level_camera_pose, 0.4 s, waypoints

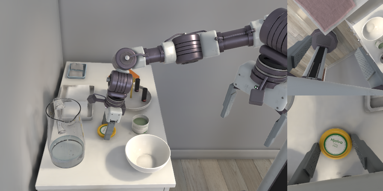R -67 758 765, -19 98 -4, -20 0 98, 71. L 277 409 461, 0 100 0, -67 0 75, 104. Camera 771, 6 60 80, 99 -10 0
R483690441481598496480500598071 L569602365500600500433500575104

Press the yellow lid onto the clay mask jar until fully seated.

R498676445480598496480500598062 L570602365500600500433500574104
